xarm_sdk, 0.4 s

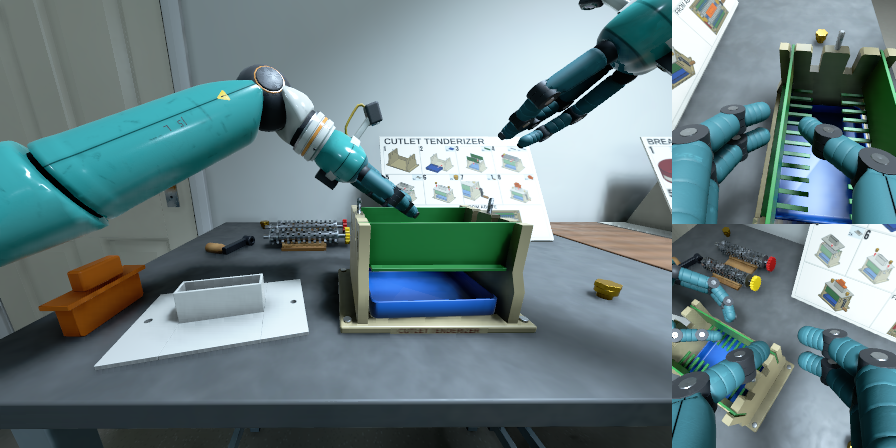R 501 -267 231, 66 38 -65, 50 -87 -1, 22, tips 0 -20 146, 12 19 147, -12 19 146. L 528 -127 127, 7 -81 -58, -100 -3 -7, 22, tips 0 20 146, 12 -19 147, -12 -19 147. Base. Head -4 15. Camera 201 -6 186, 97 -6 -25, -6 -100 0
right.set_servo_cartesian([500.9, -267.0, 231.3, -179.3, -49.3, 29.2])
right.set_gripper_position(148)
right.move_thumb(0.0, -20.2, 145.6)
right.move_index(11.5, 19.0, 146.7)
right.move_middle(-11.5, 18.9, 146.5)
left.set_servo_cartesian([528.1, -127.2, 127.2, -173.0, -54.0, -93.7])
left.set_gripper_position(149)
left.move_thumb(0.0, 20.3, 145.7)
left.move_index(11.5, -19.0, 146.7)
left.move_middle(-11.5, -18.7, 146.8)
base.move(0.0, 0.0, 0.0)
head.move(-3.5, 14.6)

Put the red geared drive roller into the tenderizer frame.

right.set_servo_cartesian([501.0, -266.9, 231.0, -179.3, -49.3, 29.2])
right.set_gripper_position(154)
right.move_thumb(0.0, -20.9, 145.3)
right.move_index(11.5, 18.9, 146.2)
right.move_middle(-11.5, 18.2, 146.6)
left.set_servo_cartesian([524.9, -69.9, 187.6, -174.2, -53.6, -86.7])
left.set_gripper_position(150)
left.move_thumb(0.0, 20.4, 145.8)
left.move_index(11.5, -19.6, 146.7)
left.move_middle(-11.5, -18.6, 146.7)
